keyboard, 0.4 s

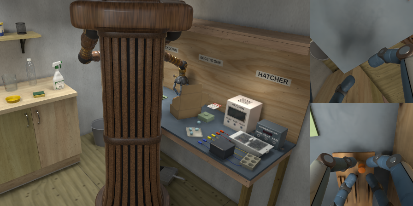R 279 968 2347, 0 100 0, 99 0 -12, 36, tips 0 -28 179, 28 0 178, 0 28 179, -28 0 179. L -255 839 2323, 1 100 0, 78 -1 -62, 46, tips 0 32 163, 144 0 159, 0 -33 163, -146 0 157. Base. Camera 1858, 1 42 91, 100 -3 0

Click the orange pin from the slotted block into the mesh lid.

R> x10 thumb 0 6 0 index -5 0 -1 middle 0 -4 0 ring 6 0 0
